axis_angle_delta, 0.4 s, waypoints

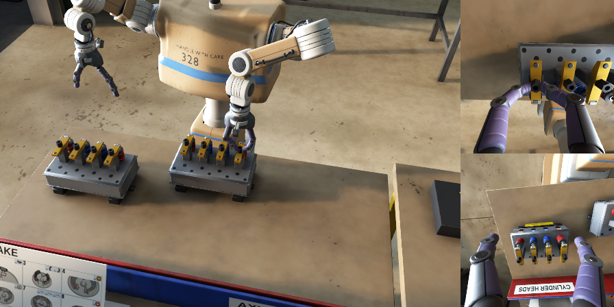R 324 -307 298, 0 0 -100, 0 100 0, 126, tips 0 -74 146, 0 74 147. L 314 188 181, 0 0 -100, 18 -98 0, 8, tips 0 10 145, 0 -15 146. Base. Camera 1322 510 1142, -69 -24 -68, -34 94 1

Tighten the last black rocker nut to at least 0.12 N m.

right position: 0.0 0.1 0.0; rotation: -1.00 0.06 0.00 0.1; thumb: 0.0 0.0 0.0; index: 0.0 0.0 0.0
left position: -0.1 0.1 0.1; rotation: 0.00 0.00 -1.00 53.0; gripper: 0.0; thumb: 0.0 -3.8 -3.0; index: 0.0 5.6 -5.2
base: 0.0 0.0 0.0
